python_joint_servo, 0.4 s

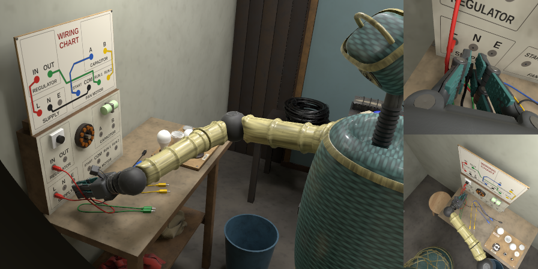R joints 78 14 90 95 15 75 84, 889 178 79, 89 10 -45, 12 -99 1, 11. Torso joints 570. Camera 15 937 907, 43 -77 -48, -86 -51 5
arm.servo_j([1.356, 0.246, 1.569, 1.652, 0.257, 1.310, 1.468])
arm.gripper.move(0.011)
torso.move(0.570)

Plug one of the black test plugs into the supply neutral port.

arm.servo_j([1.367, 0.230, 1.577, 1.587, 0.288, 1.266, 1.443])
arm.gripper.move(0.000)
